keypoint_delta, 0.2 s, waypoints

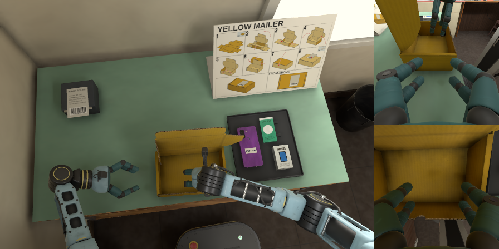R 65 1018 161, -4 98 21, 100 3 7, 79, tips 18 -47 131, 19 48 131, -19 49 131, -19 -48 131. L -161 1003 148, 91 40 6, 7 0 -100, 44, tips 19 30 131, 19 -30 131, -19 -30 131, -19 30 131. Base. Camera 1104, 1 95 32, 100 -1 0

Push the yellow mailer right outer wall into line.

R543479495513499506483500504t500508500i500492500m500492500r500508500 L501500499499500497499500505t500500500i500500500m500500500r500501500 B500500501
